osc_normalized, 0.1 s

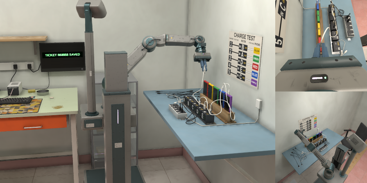R -33 -616 235, -64 3 -77, 1 100 3, 6. Base. Camera -2159 248 670, 95 -18 -25, -19 -98 0

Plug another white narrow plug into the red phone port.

[-0.013, -0.010, -0.069, -0.014, 0.021, -0.011, 1.00, 0.000, 0.000, 0.000]
